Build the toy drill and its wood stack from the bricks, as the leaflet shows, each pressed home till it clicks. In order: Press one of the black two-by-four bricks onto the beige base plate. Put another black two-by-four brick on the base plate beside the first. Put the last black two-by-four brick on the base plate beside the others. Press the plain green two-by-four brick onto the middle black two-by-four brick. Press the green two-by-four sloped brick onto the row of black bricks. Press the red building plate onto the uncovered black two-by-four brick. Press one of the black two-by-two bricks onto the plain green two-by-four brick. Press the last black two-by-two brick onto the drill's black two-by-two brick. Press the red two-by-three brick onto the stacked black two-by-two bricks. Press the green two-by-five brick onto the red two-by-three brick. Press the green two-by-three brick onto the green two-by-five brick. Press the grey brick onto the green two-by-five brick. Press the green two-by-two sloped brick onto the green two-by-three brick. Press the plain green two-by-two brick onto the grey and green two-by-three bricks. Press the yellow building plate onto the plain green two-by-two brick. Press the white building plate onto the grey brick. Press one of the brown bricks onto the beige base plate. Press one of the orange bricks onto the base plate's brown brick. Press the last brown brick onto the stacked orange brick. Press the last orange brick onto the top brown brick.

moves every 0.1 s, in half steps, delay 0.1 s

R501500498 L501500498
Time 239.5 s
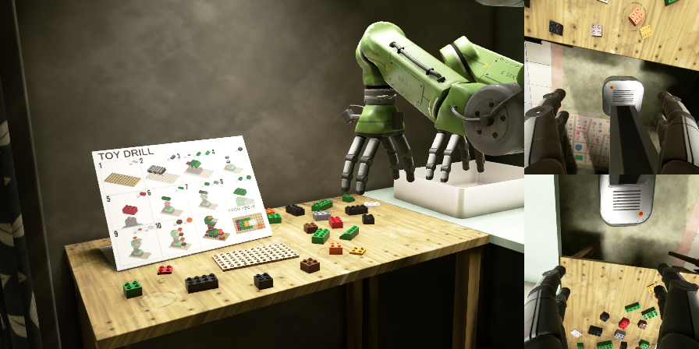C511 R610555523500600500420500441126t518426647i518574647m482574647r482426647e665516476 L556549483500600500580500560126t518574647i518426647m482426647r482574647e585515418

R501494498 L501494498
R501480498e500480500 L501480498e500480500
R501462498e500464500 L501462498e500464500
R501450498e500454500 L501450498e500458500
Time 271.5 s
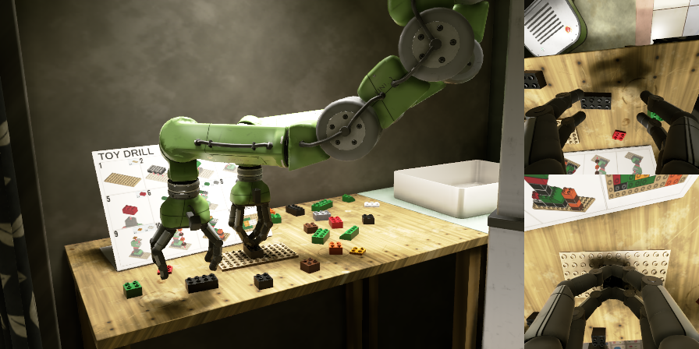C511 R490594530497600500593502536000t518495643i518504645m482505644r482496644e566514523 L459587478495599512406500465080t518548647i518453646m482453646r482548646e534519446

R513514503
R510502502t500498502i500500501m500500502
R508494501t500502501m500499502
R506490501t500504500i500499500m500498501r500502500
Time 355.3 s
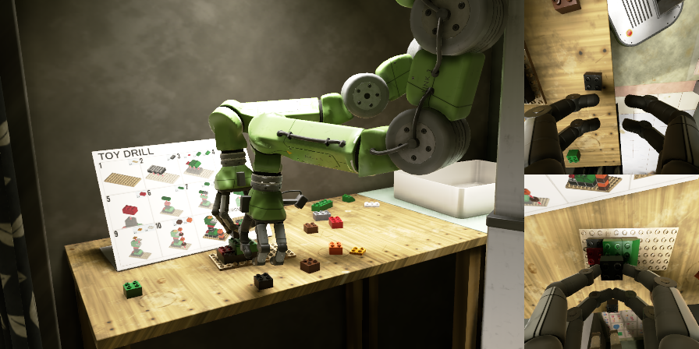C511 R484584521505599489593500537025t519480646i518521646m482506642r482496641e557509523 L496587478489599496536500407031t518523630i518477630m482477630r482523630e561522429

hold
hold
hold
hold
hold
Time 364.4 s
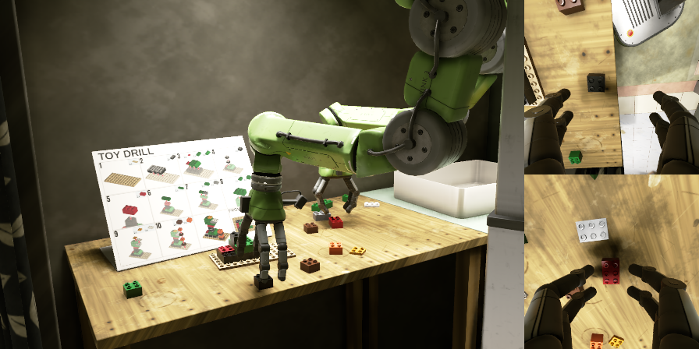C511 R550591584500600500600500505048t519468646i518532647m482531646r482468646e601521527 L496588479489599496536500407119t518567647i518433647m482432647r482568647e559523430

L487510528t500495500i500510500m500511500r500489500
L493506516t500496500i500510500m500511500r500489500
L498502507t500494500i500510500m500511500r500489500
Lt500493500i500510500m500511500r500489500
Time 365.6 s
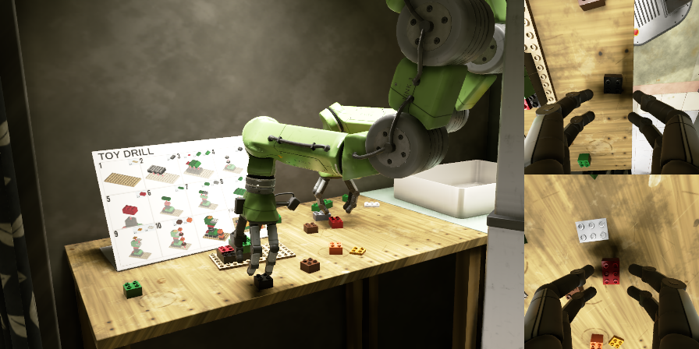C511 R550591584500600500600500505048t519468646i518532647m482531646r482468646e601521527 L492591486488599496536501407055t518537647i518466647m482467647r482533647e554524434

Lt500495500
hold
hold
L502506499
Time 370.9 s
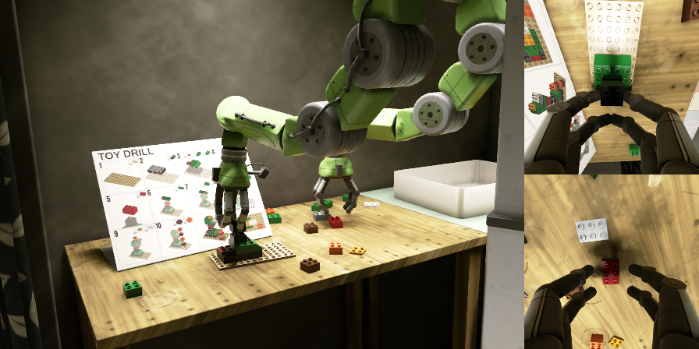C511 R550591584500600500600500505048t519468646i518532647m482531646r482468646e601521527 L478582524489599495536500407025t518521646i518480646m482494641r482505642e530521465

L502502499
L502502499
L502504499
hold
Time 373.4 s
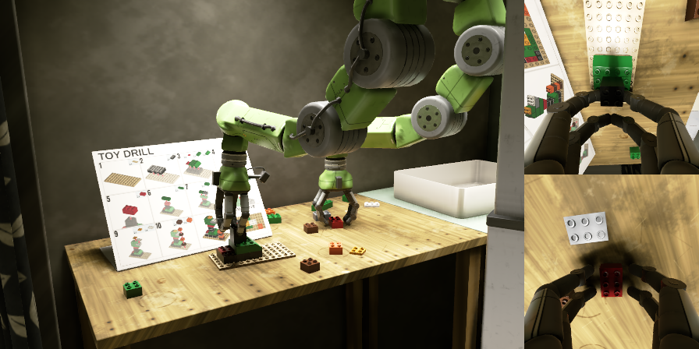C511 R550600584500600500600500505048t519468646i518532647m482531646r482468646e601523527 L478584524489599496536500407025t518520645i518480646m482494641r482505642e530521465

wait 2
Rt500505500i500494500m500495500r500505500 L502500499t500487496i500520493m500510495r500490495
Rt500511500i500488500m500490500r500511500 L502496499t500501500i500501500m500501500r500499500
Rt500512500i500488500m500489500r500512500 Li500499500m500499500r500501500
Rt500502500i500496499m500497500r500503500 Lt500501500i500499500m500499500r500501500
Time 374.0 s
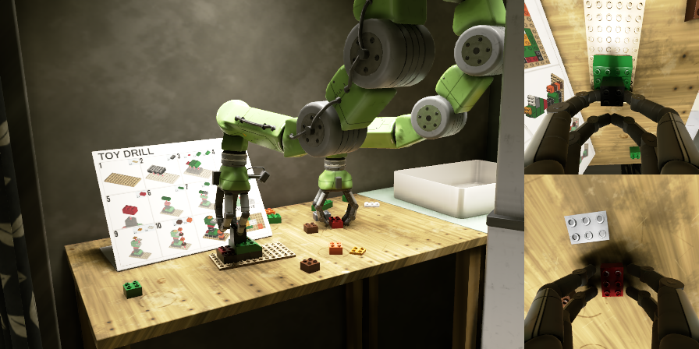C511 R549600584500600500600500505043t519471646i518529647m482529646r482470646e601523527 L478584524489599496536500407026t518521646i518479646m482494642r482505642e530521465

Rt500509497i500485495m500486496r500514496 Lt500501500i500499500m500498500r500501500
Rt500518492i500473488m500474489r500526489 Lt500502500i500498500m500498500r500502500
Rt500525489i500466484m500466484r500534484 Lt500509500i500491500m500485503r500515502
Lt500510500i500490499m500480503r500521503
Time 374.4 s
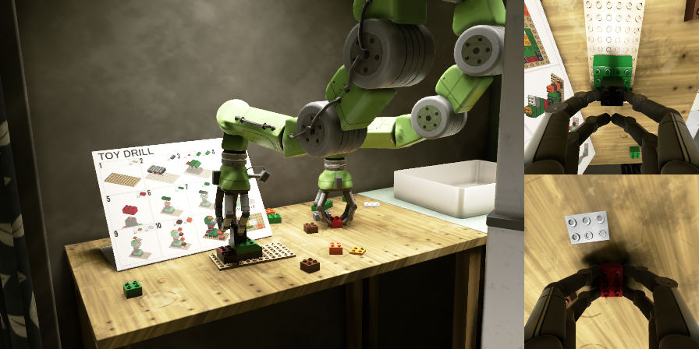C511 R549600584500600500600500505026t519478646i518521646m482521646r482479646e601523527 L478583524489599496536500407031t518524646i518477647m482491642r482507643e530521465

Lt500507500i500493500m500481503r500520503
Lt500501500m500488502r500513502
Lr500507501
Lm500497501
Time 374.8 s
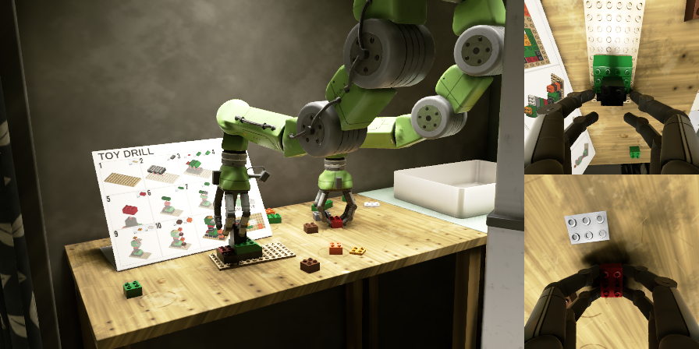C511 R549600584500600500600500505025t519479646i518520646m482520646r482479646e601523527 L478583524489599495536500407049t518533646i518468647m482471646r482528646e530521465

R502498499 L500498497
R500488497 L500488497
R499472496 L502474496
R490452488500506500500 L498458488502502499500
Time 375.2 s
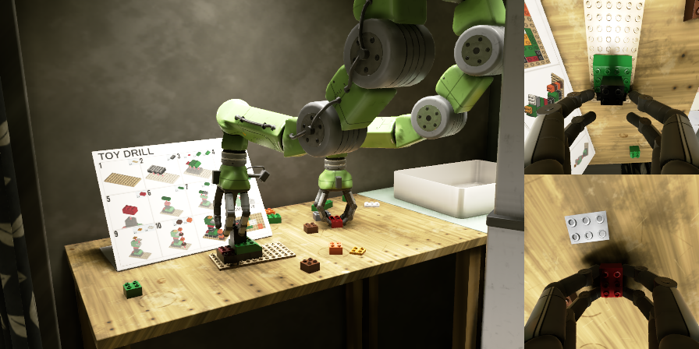C511 R549599584500600500600500505025t519479646i518520646m482520646r482479646e601523527 L478583524489599496536500407048t518532646i518468647m482469647r482531646e530520465

R474440475500514500500 L497446477502506499500
R453444458500524500500 L489458452500514497500
R435458442500534500500 L482480430501520494500
R424468435500538500500 L474496408501526494500
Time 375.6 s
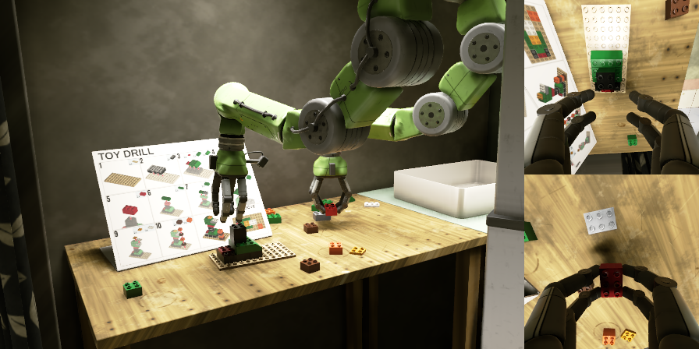C511 R544588579500600500600500495025t519479646i518520646m482520646r482479646e601521526 L477573519490599497531500405048t518532646i518468647m482469647r482531646e531519461

R424476435500538500500 L473502396501530494500
R424480435498538501500 L472506392499532493500
R424480435498540501500 L473506393499530493500
R427478435498540501500 L476504404499528496500
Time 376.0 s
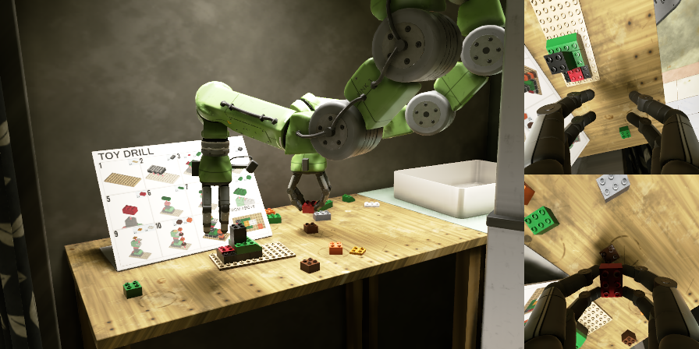C511 R527583565500600501595500467025t519479646i518520646m482520646r482479646e595521527 L471573498495600500511500401048t518532646i518468647m482469647r482531646e535520451

R426478437498538501500 L478502412499526496500
R427478435498538501500 L482502427499522496500
R426478437498538501500 L486502444497516497500
R427478435498540501500 L491502463496512498500
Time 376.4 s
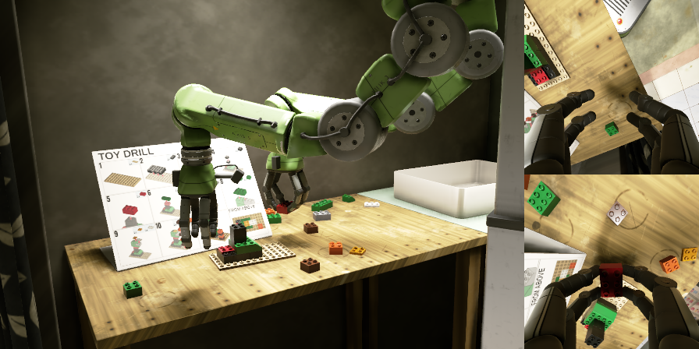C511 R511578551500600501581500442025t519479646i518520646m482520646r482479646e584519527 L466574480499600501492501400048t518532646i518468647m482469647r482531646e537519446

R426478437498540501500e466494496 L495500478e497482500
R426478437500538503500 L498500488500502500500
R427478438500538500500
R432482442500536500500
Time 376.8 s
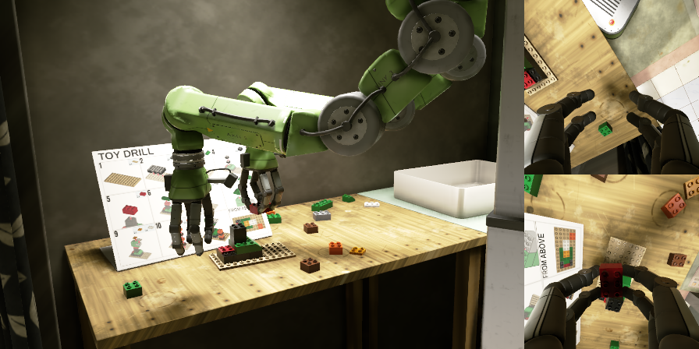C511 R497575539500600501564501423025t519479646i518520646m482520646r482479646e571517525 L464575474500600500486500401048t518532646i518468647m482469647r482531646e536517446

R440490445498532501500
R453504458498526501500
R469518471500518503500
R486522486500510503500
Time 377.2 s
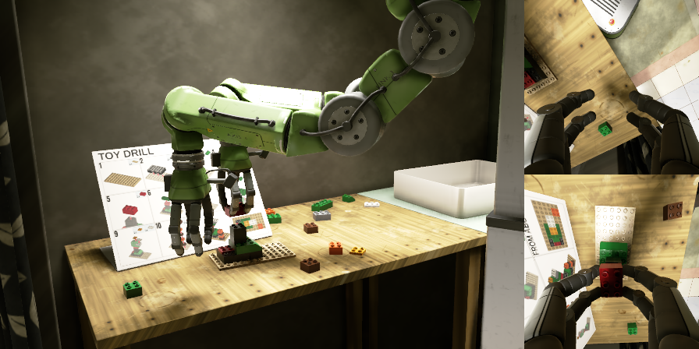C511 R481573526501600501541500409025t519479646i518520646m482520646r482479646e558511521 L464575474500600501486500401048t518532646i518468647m482469647r482531646e536517446

R496518495
R501510502
hold
L503498500
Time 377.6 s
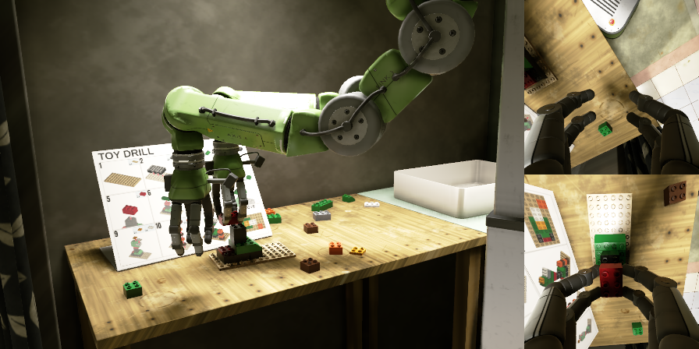C511 R479577524500600501537501407025t519479646i518520646m482520646r482479646e556511521 L464575474500600500486500401048t518532646i518468647m482469647r482531646e537517445

R503498500
hold
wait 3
R505498503 L504498502
hold
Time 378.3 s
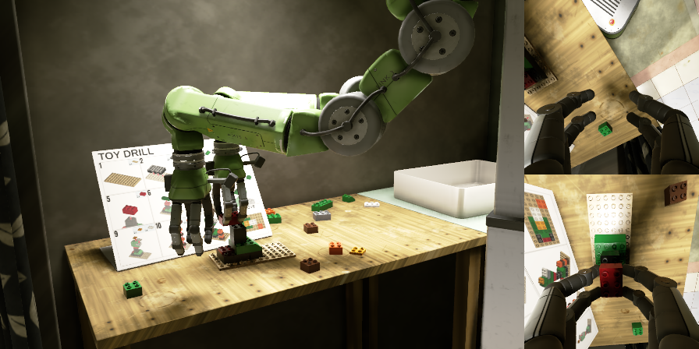C511 R479577524500600501537501407025t519479646i518520646m482520646r482479646e556511521 L464575474500600500486500401048t518532646i518468647m482469647r482531646e537517446

hold
hold
L503498500
Ri500468485m500468484r500533483
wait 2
R507498502
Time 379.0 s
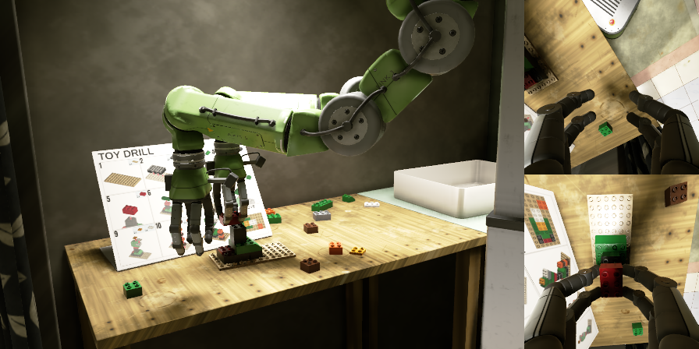C511 R479577524500600501537501407025t519479646i518520646m482521645r482479646e556511521 L465575474500600500486500401048t518532646i518468647m482469647r482531646e537517446

R511498504
R517500505
R521502506498502501500
R522502508
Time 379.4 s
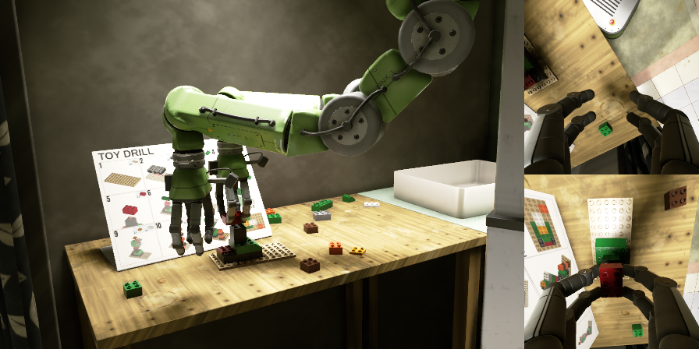C511 R481577525500600501537501407025t519479646i518520646m482521645r482479646e558512521 L465575474500600500486500401048t518532646i518468647m482469647r482531646e537517446

R519500508
R515500506
R511502504
R507502502
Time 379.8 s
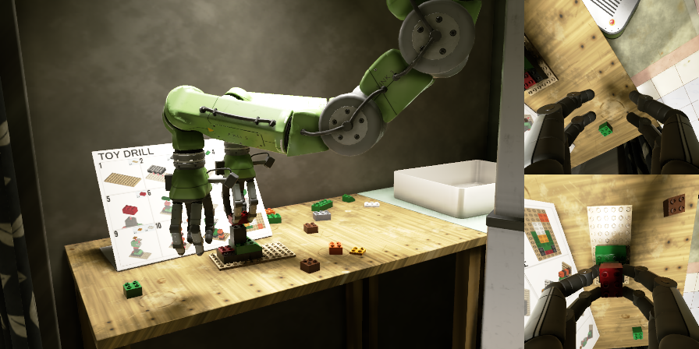C511 R484577526499600500536500407025t519479646i518520646m482521645r482479646e562514522 L465575474500600500486500401048t518532646i518468647m482469647r482531646e537517446

hold
R503502500
R503502500
R503504500
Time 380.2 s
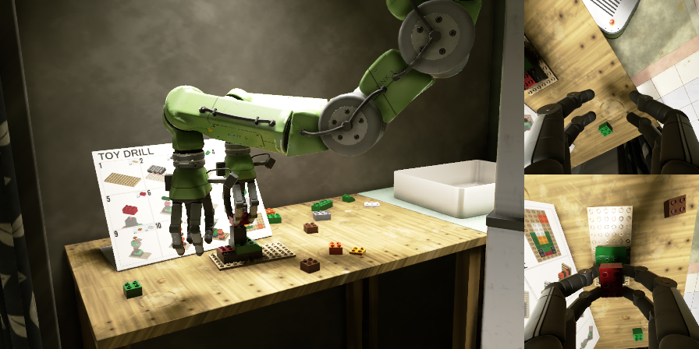C511 R484578527500600500536500407025t519479646i518520646m482521645r482479646e562515522 L465575474500600500486500401048t518532646i518468647m482469647r482531646e537517446

hold
R503504500
R503506500
R506510501
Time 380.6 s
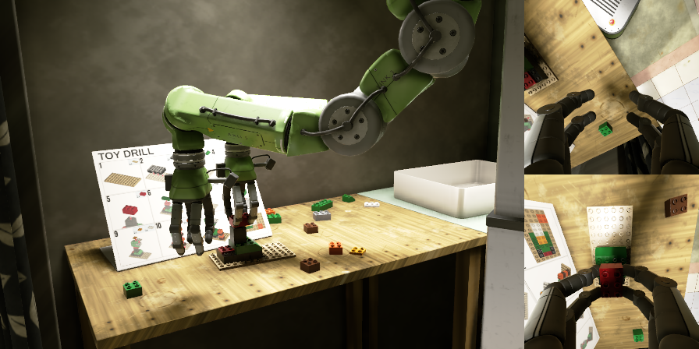C511 R484579527499600500536500407025t519479645i518521646m482521645r482480645e562515522 L465575474500600500486500401048t518532646i518468647m482469647r482531646e537517446

R506516501
R506520501
R506524501
R507522499
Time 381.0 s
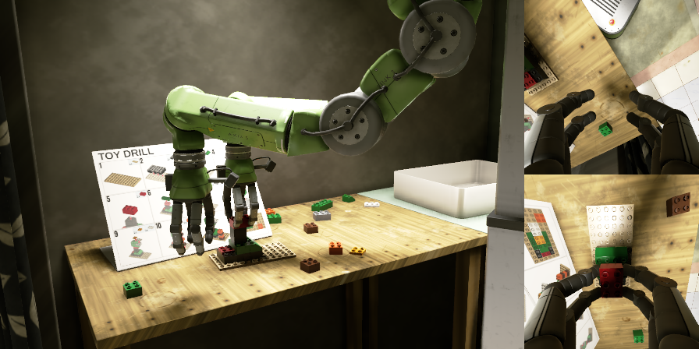C511 R484580527499600500536500407025t519480645i518521646m482521645r482480645e562515522 L465574474500600500486500401048t518532646i518468647m482469647r482531646e536517446

R507524499i500467484r500532485
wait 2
R506512501499500498500
R506502501
R503502500
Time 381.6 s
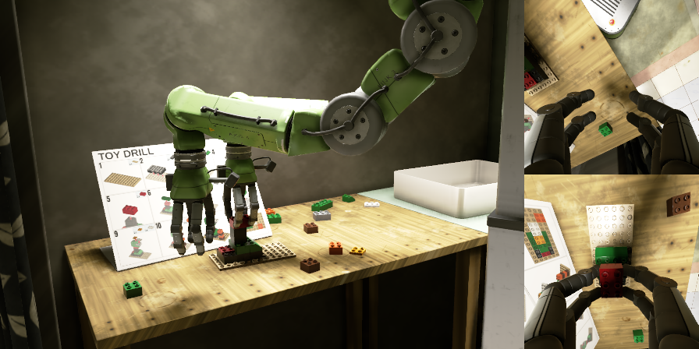C511 R485580527499600500536500407025t519479645i518520645m482521645r482480645e562515522 L465575474500600501486500401048t518532646i518468647m482469647r482531646e536517446

R504502499
hold
hold
hold
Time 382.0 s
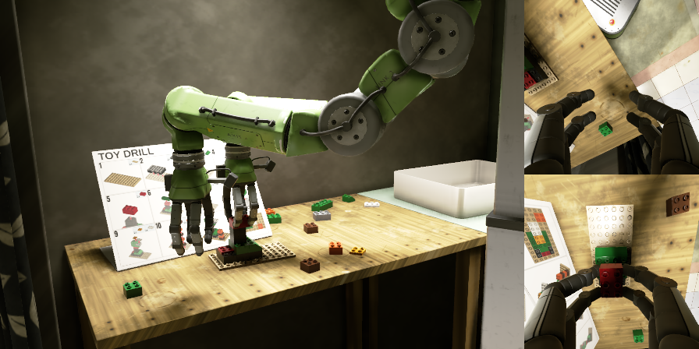C511 R484580527499600500536500407025t519479645i518520646m482521645r482480645e562515522 L464575474500600500486500401048t518532646i518468647m482469647r482531646e537517446

hold
R503498500t500517493i500474489m500475489r500525489
R503496500t500506498i500491497m500491497r500509497
R500496500t500499500i500501500m500500501r500499500
Rt500499500m500501500r500499500
R503496500t500499500i500501500m500501500r500499500
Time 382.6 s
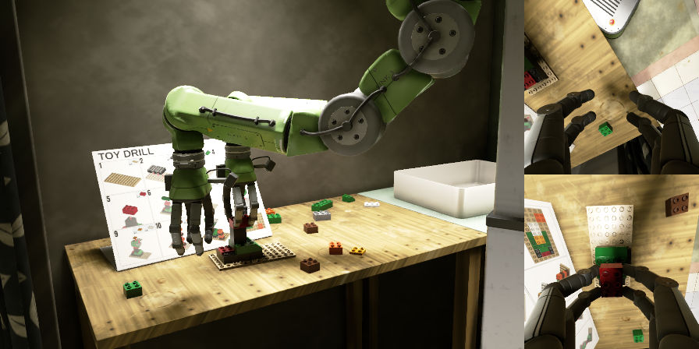C511 R484579527499600500536500407029t519478646i518522646m482522646r482478646e562515522 L465575474500600500486500401048t518532646i518468647m482469647r482531646e537517446

Rt500498500i500501500m500502500r500499500
Rt500494500i500506500m500506500r500494500
Rt500492500i500509500m500508500r500491500
hold
Rt500497501r500496501
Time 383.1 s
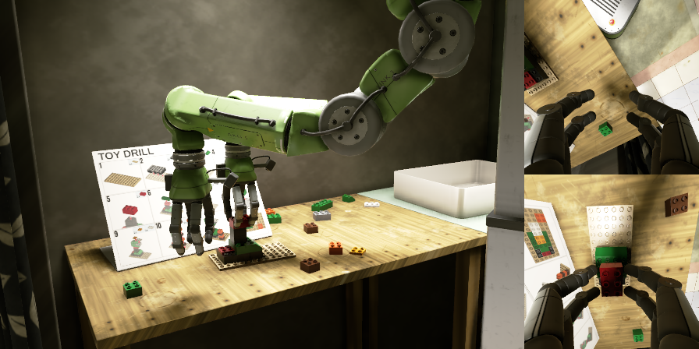C511 R484579527499600500536500407040t519472646i518528646m482528646r482472646e562515522 L465575474500600500486500401048t518532646i518468647m482469647r482531646e537517446

hold
hold
R503488500t500494500i500506500m500507500r500494500
R507476505500502500500t500488500i500511501m500512501r500488500
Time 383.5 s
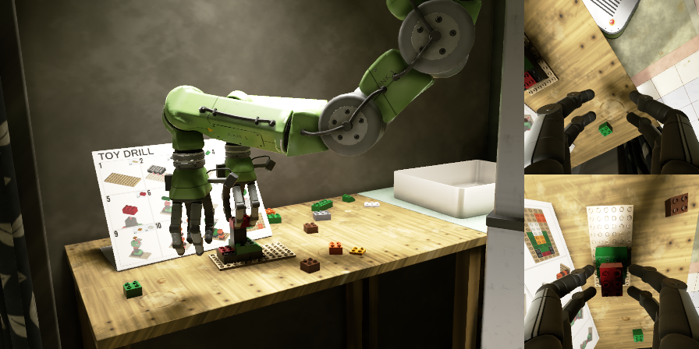C511 R484579527499600500536500407048t519468647i518532646m482532646r482468647e562515522 L465575474500600500486500401048t518532646i518468647m482469647r482531646e537517446

R515464519500504500500t500484500i500516501m500516501r500484500
R528460534498508501500t500482500i500518500m500518500r500482500
R542470556500516503500t500487500i500514500m500514500r500486500
R554490577500522503500
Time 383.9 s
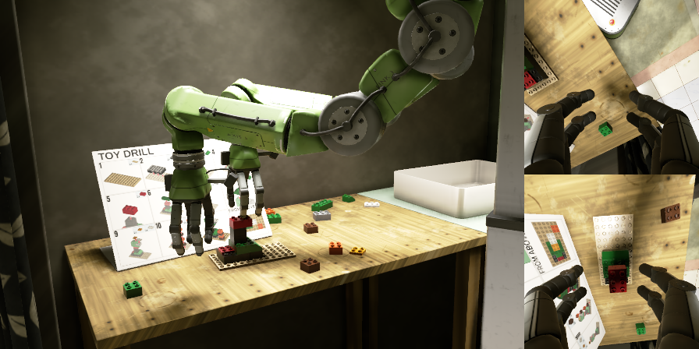C511 R488572532498600499531500405085t519449647i518550647m482550647r482450647e565515523 L465575474500600501486501401048t518532646i518468647m482469647r482531646e537517446

R560506587498524501500
R562512589498526501500
R560516587501528502500
R560516587501530502500
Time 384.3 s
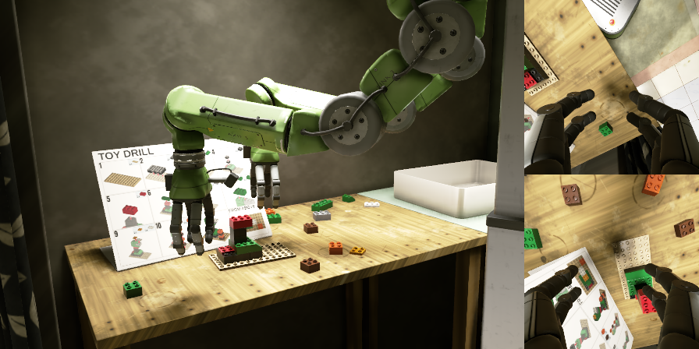C511 R500573550496600499513499401095t519445647i518555647m482556647r482445647e575519528 L465575474500600500486500401048t518532646i518468647m482469647r482531646e537517446

R560516587501530502500
R558514587501530502500
R554514590503532503500
R551516592503532503500
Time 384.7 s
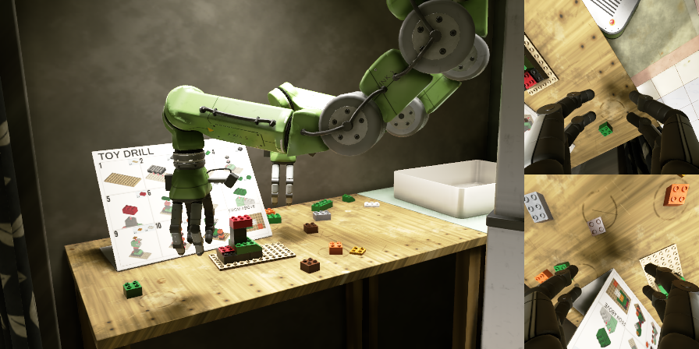C511 R513576569494600500491499400095t519445647i518556647m482556647r482445647e583522532 L465575474500600501486500401048t518532646i518468647m482469647r482531646e537517446

R549516592503530503500
R550516593501530502500
R547516593501530502500
R545516594503528503500
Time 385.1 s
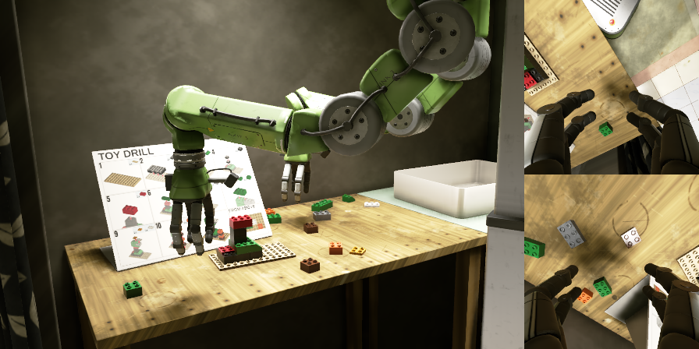C511 R523580590492600502468499405095t519445647i518556647m482556647r482445647e586523537 L465575474500600500486500401048t518532646i518468647m482469647r482531646e537517446

R544514596503528503500
R545514594504526502500
R543514594504524502500
R541514593503522503500
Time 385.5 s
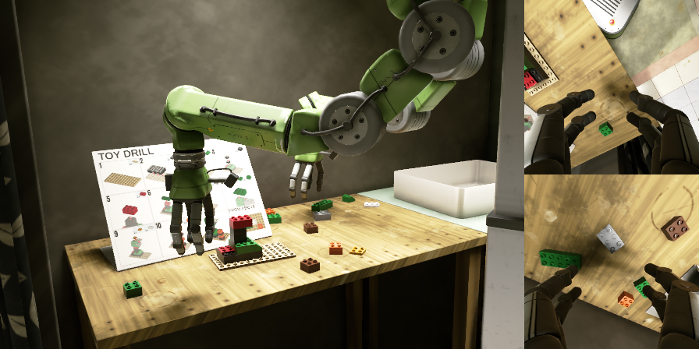C511 R531583608491600504452499412095t519445647i518556647m482556647r482444647e586521546 L465575474500600500486500401048t518532646i518468647m482469647r482531646e537517446

R541514585503518500500
R536514574503516500500
R528514557503512500500
R521516542503508500500
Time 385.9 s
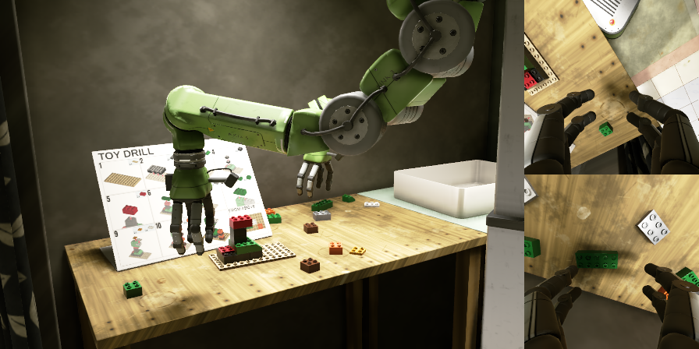C511 R540587628491599506439499421095t519445647i518556647m482556647r482444647e585518557 L465575474500600500486500401048t518532646i518468647m482469647r482531646e537517446

R513514526503506500500
R506512511
R503506500
R502500499
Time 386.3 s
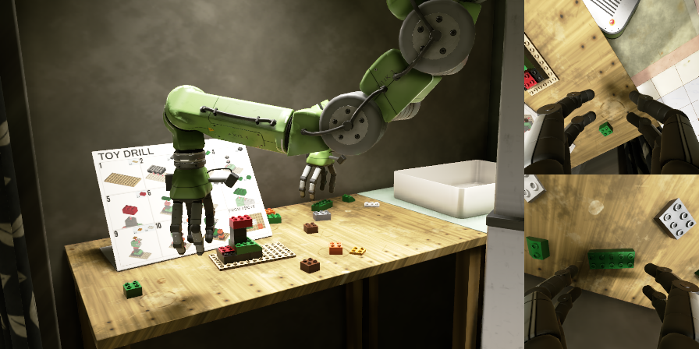C511 R542591633491599507436500423095t519445647i518556647m482556647r482444647e585516561 L465574474500600500486500401048t518532646i518468647m482469647r482531646e537517445

hold
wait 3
R499498496
hold
hold
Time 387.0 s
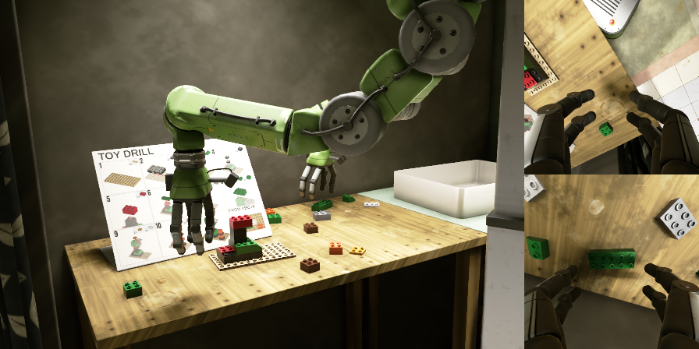C511 R542591633491599508436500423095t519445647i518556647m482556647r482444647e585516561 L465574474500600500486500401048t518532646i518468647m482469647r482531646e537517446

hold
R500504497
R500512497
R499524496
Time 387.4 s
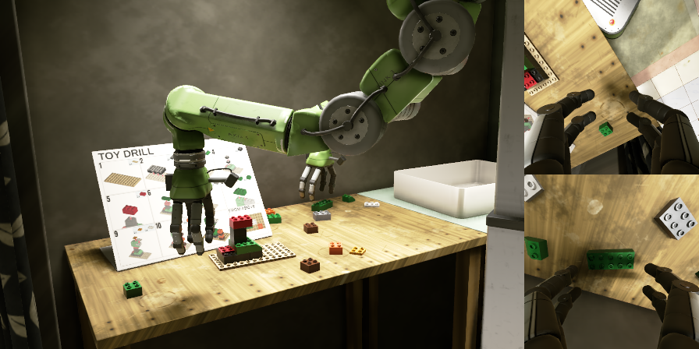C511 R542592633491599508436500423095t519445647i518556647m482556647r482444647e585516561 L465574474500600500486500401048t518532646i518468647m482469647r482531646e537517446

R500530497498498501500
R502528496
R502520499
R502516496
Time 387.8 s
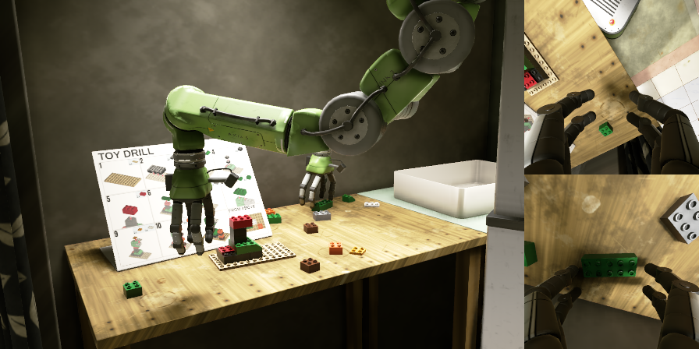C511 R542598633490599507437499423095t519445647i518556647m482556647r482444647e584515563 L465575474500600500486500401048t518532646i518468647m482469647r482531646e537517446

R500508497
hold
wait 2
Rt500508500i500496500m500496500r500505500
Rt500514500i500491500m500490500r500510500
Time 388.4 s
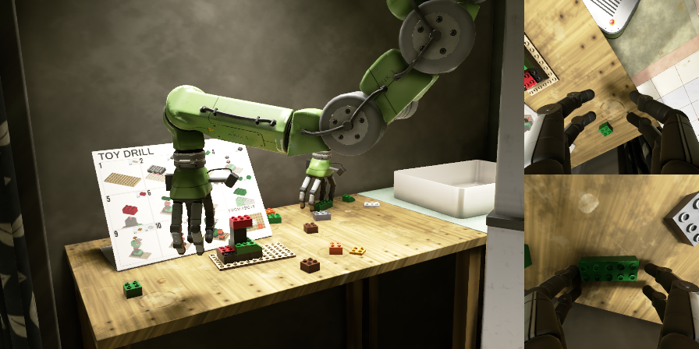C511 R542599632490599507437499423095t519445647i518556647m482556647r482444647e584515563 L465574474500600500486500401048t518532646i518468647m482469647r482531646e537517445

Ri500490500m500489500r500511500
Rt500506500i500489500m500489500r500511500
Rt500491500i500501500m500489500r500511500
Rt500492500i500500499m500499500r500501500
